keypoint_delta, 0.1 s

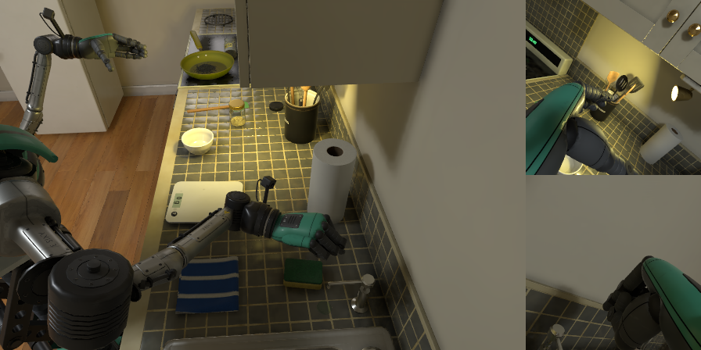R 145 597 423, 71 66 -25, 60 -75 -27, 0, tips 21 44 80, 18 44 123, 6 44 75, -10 40 66, -22 39 60. L -385 442 966, 80 29 -53, -58 12 -81, 96, tips 15 12 123, 21 -106 124, 4 -106 125, -13 -107 122, -28 -104 102. Camera 822, -1 68 73, 100 1 0

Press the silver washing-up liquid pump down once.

R471489500500501500500501500t500501500i499502501m500500500r500500500l500500500 L500500500
